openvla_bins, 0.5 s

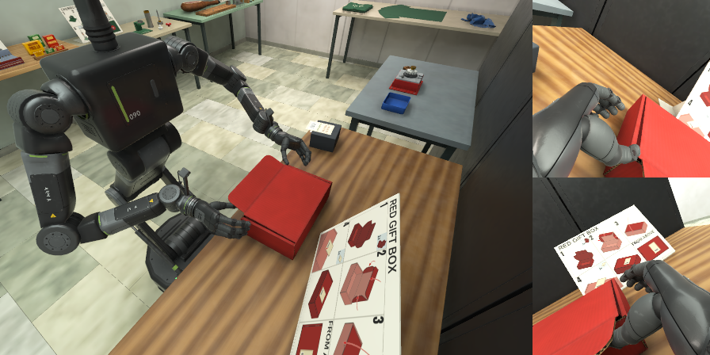R -72 111 740, 93 5 36, 29 48 -83, 85, tips 12 -3 124, 21 97 125, 4 97 126, -13 97 121, -27 96 106. L 114 -61 927, 12 92 -38, -99 9 -8, 60, tips 18 -10 124, 21 -84 125, 4 -84 125, -12 -85 121, -28 -87 109. Base. Camera 712, -1 -70 -71

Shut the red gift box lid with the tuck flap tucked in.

135 101 94 128 128 128 227 128 128 127 128 128 128 128 128 128 128 128 128 128 128 128 128 128 128 128 128 128 162 126 128 128 128 128 128 128 128 128 128 128 128 128 128 128 128 128 128
